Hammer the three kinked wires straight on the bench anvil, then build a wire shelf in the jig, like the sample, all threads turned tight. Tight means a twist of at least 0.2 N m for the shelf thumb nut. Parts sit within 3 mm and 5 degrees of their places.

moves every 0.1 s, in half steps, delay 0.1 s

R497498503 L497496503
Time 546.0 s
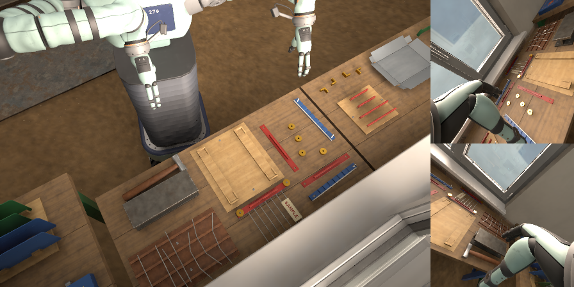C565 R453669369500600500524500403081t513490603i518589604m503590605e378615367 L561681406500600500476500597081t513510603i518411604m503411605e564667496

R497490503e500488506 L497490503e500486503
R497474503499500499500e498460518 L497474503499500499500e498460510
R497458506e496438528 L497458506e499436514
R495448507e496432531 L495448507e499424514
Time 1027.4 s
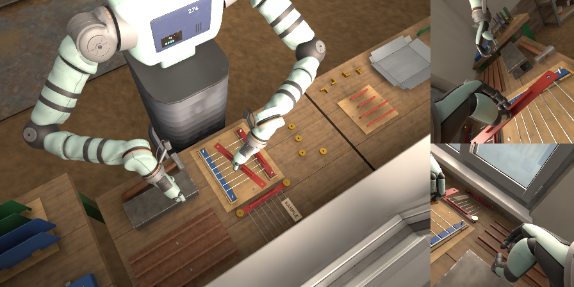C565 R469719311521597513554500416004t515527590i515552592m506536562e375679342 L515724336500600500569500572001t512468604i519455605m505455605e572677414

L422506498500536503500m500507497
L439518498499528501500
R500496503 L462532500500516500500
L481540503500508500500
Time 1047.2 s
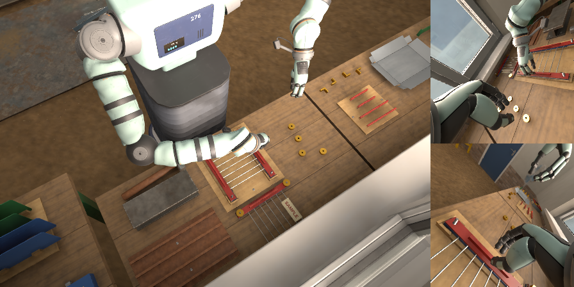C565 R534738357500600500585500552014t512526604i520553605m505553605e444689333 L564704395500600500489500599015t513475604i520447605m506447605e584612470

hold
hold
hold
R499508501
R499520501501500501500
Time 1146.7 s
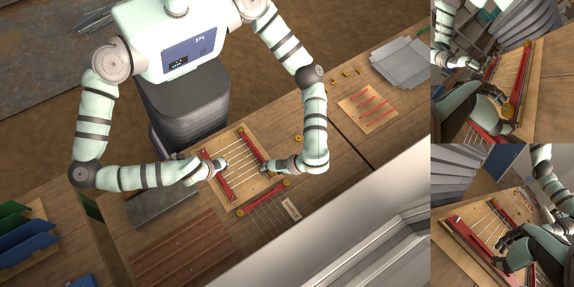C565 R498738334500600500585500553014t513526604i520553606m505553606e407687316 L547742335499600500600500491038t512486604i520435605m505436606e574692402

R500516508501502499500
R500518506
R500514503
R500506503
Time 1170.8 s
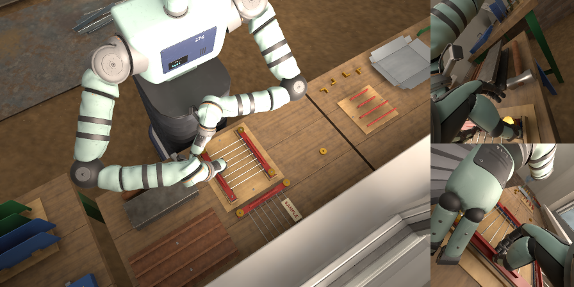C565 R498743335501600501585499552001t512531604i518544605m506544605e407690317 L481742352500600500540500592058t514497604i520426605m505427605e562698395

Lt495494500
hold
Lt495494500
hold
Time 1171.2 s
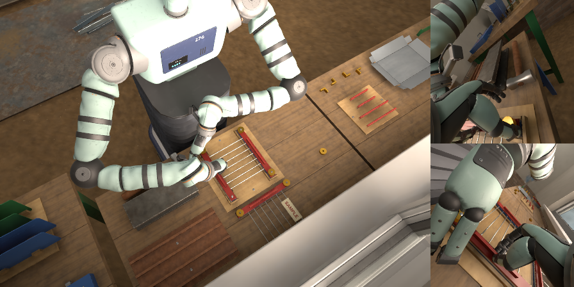C565 R498743335501600501585499552001t512531604i518544605m506544605e407690317 L481742352500600500540500592058t513497604i520426605m505427605e562698395

Lt495493500
hold
Lt495493500
Lt495493500
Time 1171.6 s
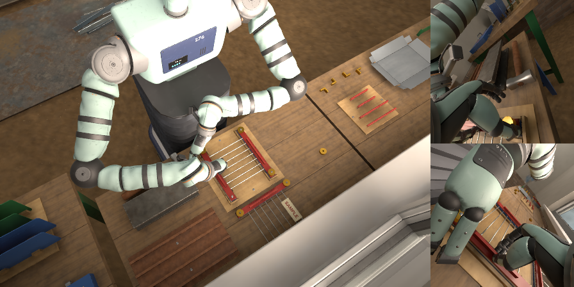C565 R498743335501600501585499552001t512531604i518544605m506544605e408690317 L481742352500600500540500592057t513496605i520426605m505427605e562698395

hold
Lt495492500
L504498499
L513496496
Ri500490495m499493496 L522494494
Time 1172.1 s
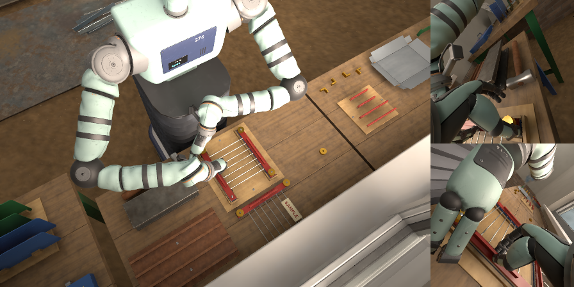C565 R498743335501600501585499552001t512531604i518544605m506544605e408690317 L481742352500600500540500592057t514496605i520426605m505427605e562698395

L523494487t494492499e517480498
L518496478t494491499e510480493
L506496473
L494496476t500493500
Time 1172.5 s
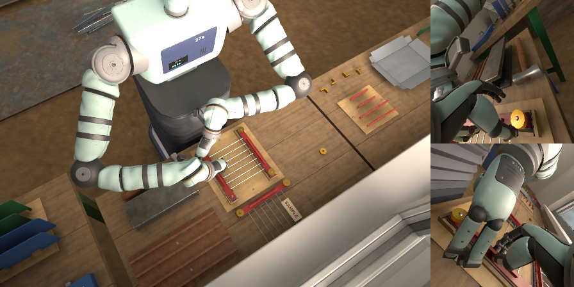C565 R499743335501600501585499552001t514531604i521543605m506544604e407690317 L485742347500600500540500592051t508490604i520426605m505427605e565695395

L484498482t503502500
L476498492t505506501
L474496502
L477496513t503505500
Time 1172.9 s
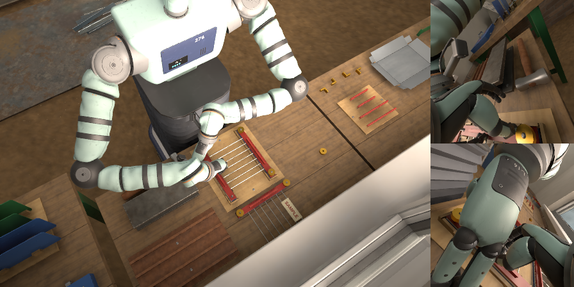C565 R498743335501600501585499552001t514531604i521543605m506544604e408690317 L482742344500600500540500592052t509491604i520426605m505427605e561695392

L482498525500500500500t504504500
L492498529t505506500
L504500531t505510500
L516500529t504512500
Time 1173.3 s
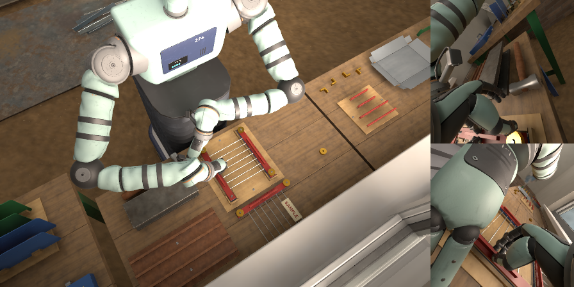C565 R498743335501600501585499552001t514531604i521544605m506544604e407690317 L478741348500600500540500591048t513487604i520426605m505427605e559696392

L526500520t500514499
L531498507t496512499
L529498493t493508499
L522498483t493503500
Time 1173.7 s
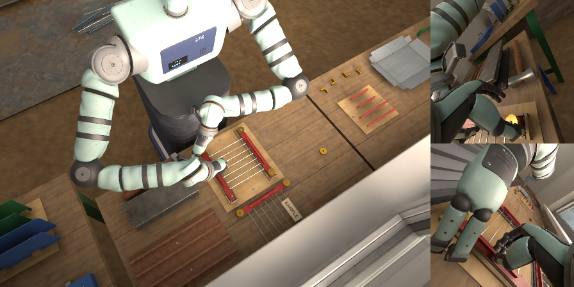C565 R498743335501600501585499552001t514531604i521544605m506544604e407690317 L483742351500600500540500592062t518501604i520426605m505427605e563697395

L510498478t494499500
L497498476t496496500
L487498480t499494500
L478496488t502493501
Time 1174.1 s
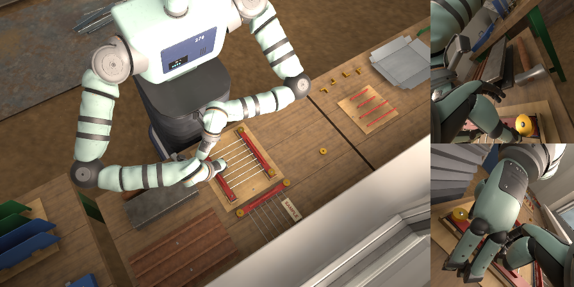C565 R498743335501600501585499552001t514531604i521544605m506544604e407690317 L484742345500600500540500592061t509500604i520426605m505427605e563695394

L475496499t503494501
L473498509t505495501
L478498520t508497501
L484498530t511500501e496506501
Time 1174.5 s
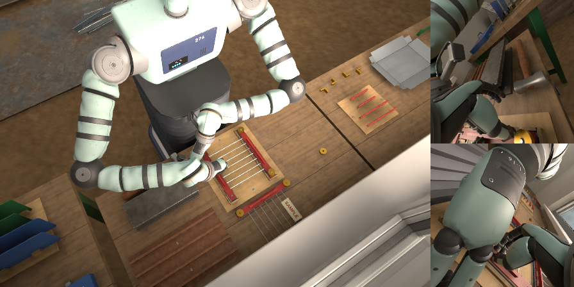C565 R498743335501600501585499552001t514531604i521544605m506544604e407690317 L479742346500600500541500591050t507489604i520426605m505427605e559696392

L500500533t510505500
L514500530t507508500
L523500522t503510500
L528500510t498512500
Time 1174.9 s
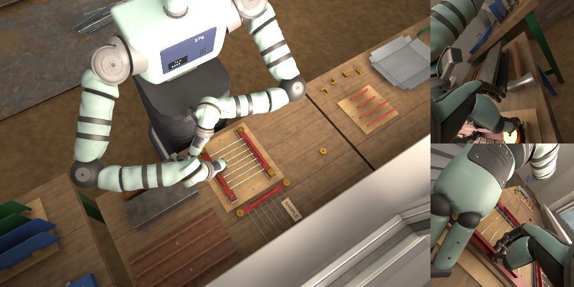C565 R498743335501600501585499552001t514531604i521544605m506544604e407690317 L480742351500600500540500592050t521489604i520426605m505427605e562697394

L527498497t496511500
L525498486t495507500
L515498478t494502500
L504498475t493497500
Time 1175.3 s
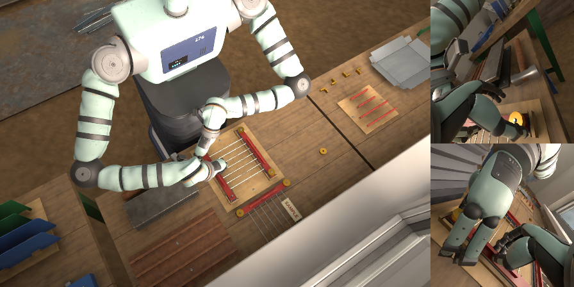C565 R498743335501600501585499552001t513531604i521544605m506544604e407690317 L485742348500600500540500592065t520504604i520426605m505427605e565695395

L493498477t492494500
L481498482t493491500
L472498493t497490500
L470496506t501492500
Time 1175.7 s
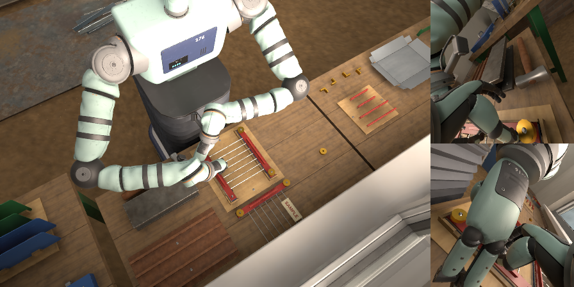C565 R498743335501600501585499552001t514531604i521544605m506544604e407690317 L482742344500600500541500591059t505498603i520426605m505427605e561695392

L476496519t505494501
L483498526t509497501
L491498519t510502501
Lt509507501
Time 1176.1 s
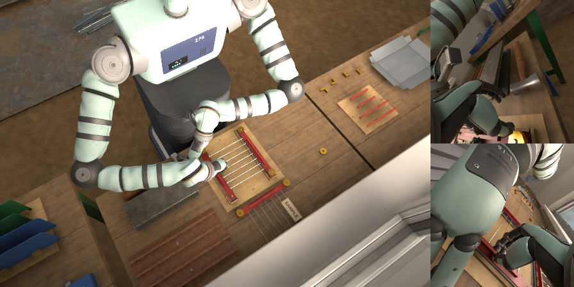C565 R498743335501600501585499552001t514531604i521544605m506544604e407690317 L478742347500600500541500591047t508486604i520426605m505427605e559696392

Lt507509501
Lt504509500
Lt502509500
Lt500509500
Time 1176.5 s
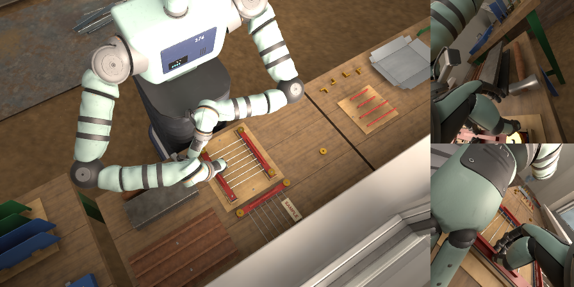C565 R498743335501600501585499552001t514531604i521544605m506544604e407690317 L478742347500600500540500592052t517491605i520426605m505427605e559697392

Lt499509500
Lt498509499
Lt497507499
L501498504t496507499
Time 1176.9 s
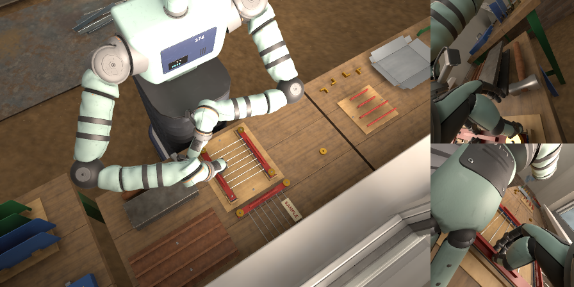C565 R498743335501600501585499552001t514531604i521544605m506544604e407690317 L478742347500600500540500592056t517495604i520426605m505427605e559697392

Ri496489496 Lt495506499
Lt494505499
Lt493505499
Lt493504499
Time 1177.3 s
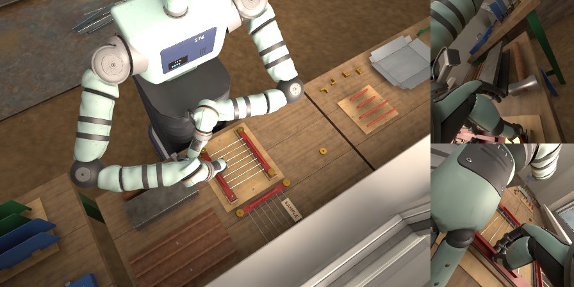C565 R498743335501600501585499552001t514531604i521544605m506544604e407690317 L478742348500600500540500592057t516496604i520426605m505427605e558697392

Lt492504499
hold
Lt491503500
hold
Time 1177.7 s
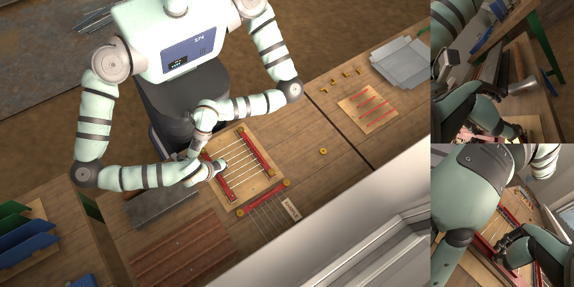C565 R498743335501600501585499552001t514531604i521544605m506544604e407690317 L478742348500600500540500592057t516496604i520426605m505427605e558697392

L507498510t491503499
L512500522t490502499
Rt501519492i495488494 L519502526e521496511
L524500521t490504498e524494511
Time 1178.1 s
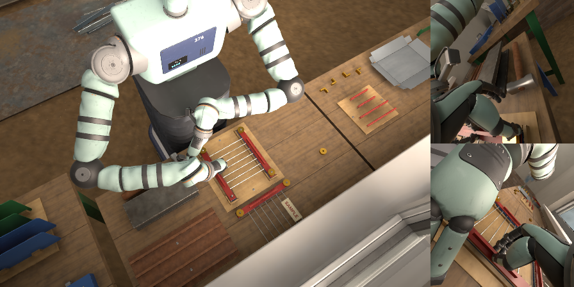C565 R498743335501600501585499552001t514531604i521544605m506544604e408690317 L478742350500600500540500592056t514495605i520426605m505427605e559698393

L526498511e523494514
Rt503519492i500490495m499494497 L527498503
L523498501t497499500
L520498507t504497501
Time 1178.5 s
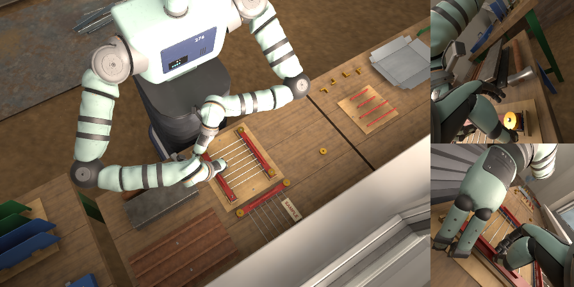C565 R498743335501600501585499552001t513531604i518544605m505544604e407690317 L484742352500600500540500592060t505499603i520426605m505427605e564696395

L515498511500492500500t507497501
L508498509500478500500
L502496509499470499500t504498501
L501496510499468499500
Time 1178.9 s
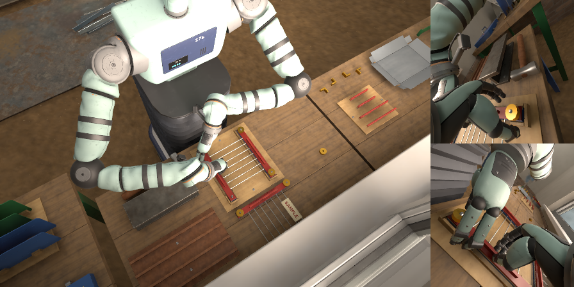C565 R498743335501600501585499552001t513531604i520544605m505544604e407690317 L486742354500600500527500596057t512496604i520426605m505427605e564699398

L501498510500466500500
L498498510500466500500
L495498513500466500500e467530505
L495498513499466499500
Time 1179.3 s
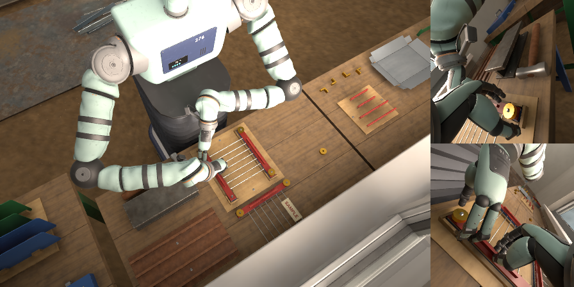C565 R498743335501600501585499552001t513531604i520544605m505545604e407690317 L486742355500600500504500600056t513495605i520426605m505427605e560705400

L495498510499474499500
hold
L498498504500498500500
L500496503
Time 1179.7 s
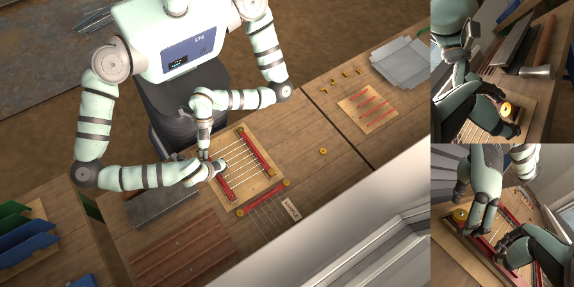C565 R498743335501600501585499552001t513531604i520544605m505545604e407690317 L485743357500600500489501599056t513495605i520426605m505427605e554710401

hold
hold
hold
hold
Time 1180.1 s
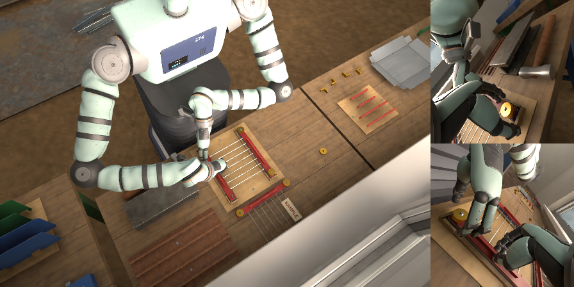C565 R498743335501600501585499552001t513531604i520544605m505545604e407690317 L485742357500600500489500599056t513495605i520426605m505427605e554710401

hold
L500498506
hold
hold
hold
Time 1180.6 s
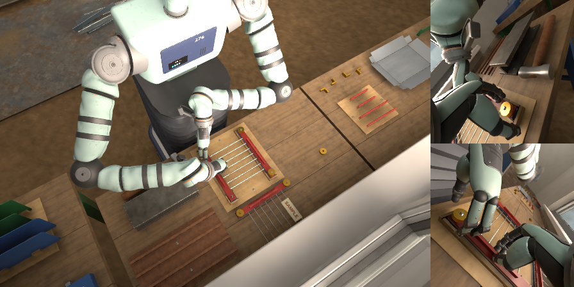C565 R498743335501600501585499552001t513531604i520544605m505545604e407690317 L485742357500600499489501599056t513495605i520426605m505427605e554711402

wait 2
Lt500497500i500505500m500505500
hold
Lt500497500i500505500m500505500
Lt500497500i500505500m500505500
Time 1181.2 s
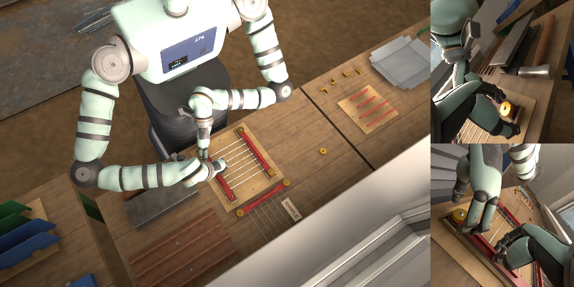C565 R498743335501600501585499552001t513531604i520544605m505545604e407690317 L485742357500600500489501599049t513492605i520430605m505431605e554711402

Lt500497500i500505500m500505500
Lt500496500i500505500m500505500
Lt500496500i500506500m500505500
Lt500496500i500506500m500505500
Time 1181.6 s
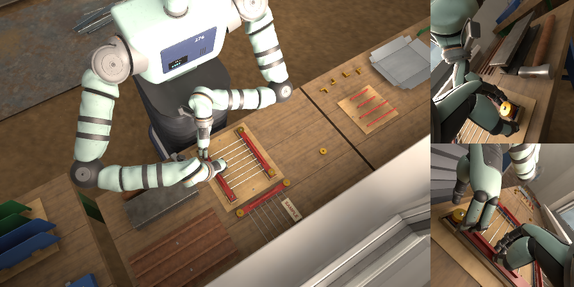C565 R498743335501600501585499552001t513531604i520544605m505545604e407690317 L485742357500600500489501599041t513489605i520436606m505436605e554711402

Lt500495500i500506500m500505500
Lt500495500i500506500m500505500
Lt500495500i500501500m500505500
Lt500495500m501500500
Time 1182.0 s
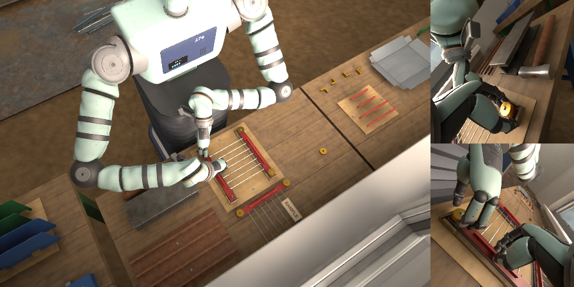C565 R498743335501600501585499552001t513531604i520544605m505545604e407690317 L485742357500600499489501599029t513483605i521442606m505442605e554711402

Lt500494500m500499500
Lt500494500
Lt500494500
Lt500495500
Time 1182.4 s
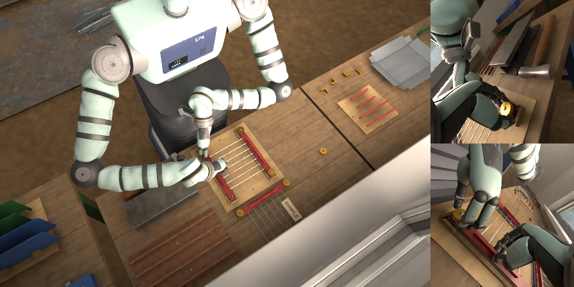C565 R498743335501600501585499552001t513531604i520544605m505545604e407690317 L485742357500600499489501599024t513478605i521441606m505441606e554711402

Lt500494500
Lt500495498i499504499m500503499
Lt501483493i498511497m500509496
Lt503472487i498517495m500515494
L499496501500506500500t504469485i498518494m499516494
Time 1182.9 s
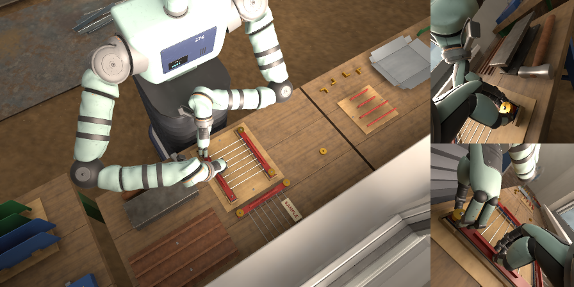C565 R498743335501600501585499552001t513531604i520544605m505545604e407690317 L485743357500600500489500599018t513473604i520442605m505443605e554711402

L499496499500522500500
L500496497500536500500m500514494
L501496499500546500500e549448483
L500496500500554500500t503469484m501512495
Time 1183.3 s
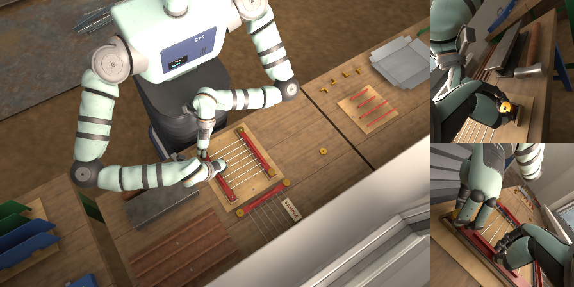C565 R498743335501600501585499552001t513531604i520544605m505545604e407690317 L485743357501600500509500600016t514473604i521444605m505445604e558706400

L500496500500556500500
L499496501501556501500
L497496500501556501500e532446490
L497496500499544501500
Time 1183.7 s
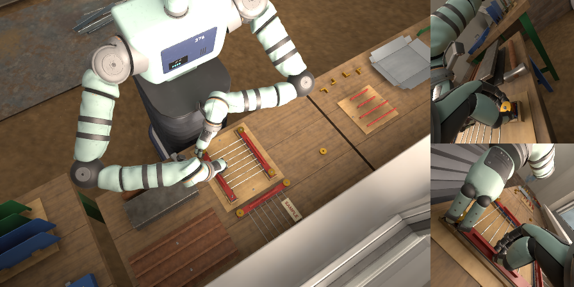C565 R498743335501600501585499552001t513531604i520544605m505544604e407690317 L486743356501600500548500587016t516473604i521444605m505445604e567695397

L497496503499522501500t500469485
hold
L494496503501502501500t497469484
hold
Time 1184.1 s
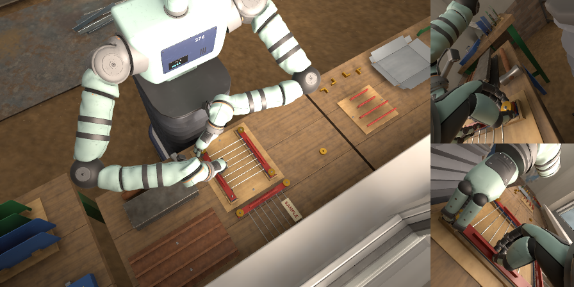C565 R498743335501600501585499552001t513531604i520544605m505544604e407690317 L486743356500600500561500580015t518473604i521444605m505446604e570690397

hold
hold
hold
L496496501500520500500t496469484
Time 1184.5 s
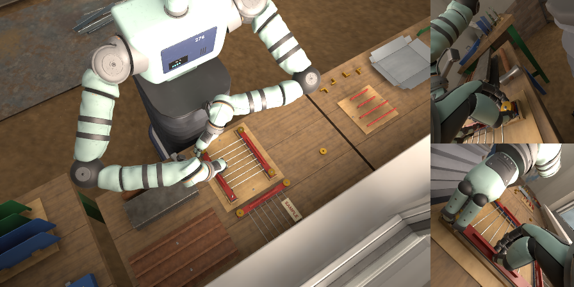C565 R498743335501600501585499552001t513531604i520544605m505544604e407690317 L486743356500600500561500580015t517473604i521444605m505446604e570690397

L496496501500538500500
L497496503500542500500
L497496503500538500500
L494496503500526500500t495470484m500511495
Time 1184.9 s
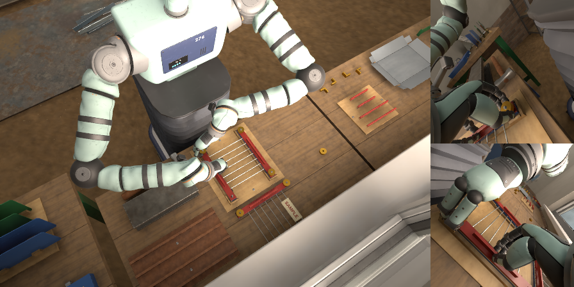C565 R498743335501600501585499552001t513531604i520544605m505545604e407690317 L486743356501600500578500562015t517472604i521444605m505446604e572684395

hold
hold
hold
hold
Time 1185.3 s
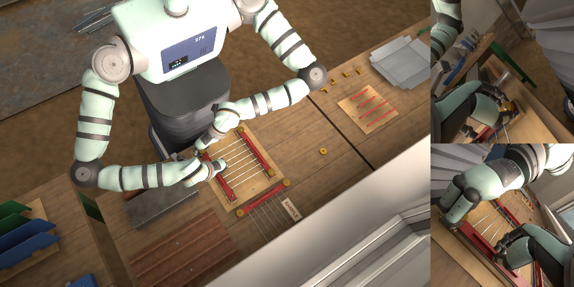C565 R498743335501600501585499552001t513531604i520544605m505544604e407690317 L486743356501600499582499557015t517473604i521444605m504446604e572681393

L496496504501520501500t494470485
L496496504501536501500
L496496504500542500500
L496496504500540500500
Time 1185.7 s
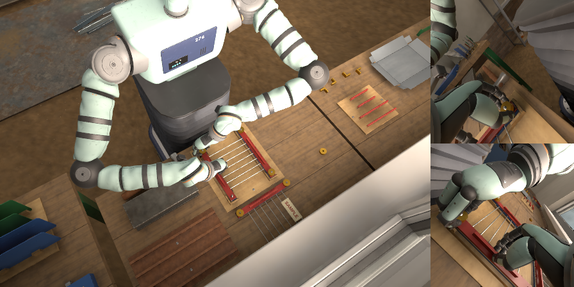C565 R498743335501600501585499552001t513531604i520544605m505545604e407690317 L486743356501600500592499539015t517472604i521444605m504446604e571674390

L496496504500526500500t492470485
hold
hold
hold
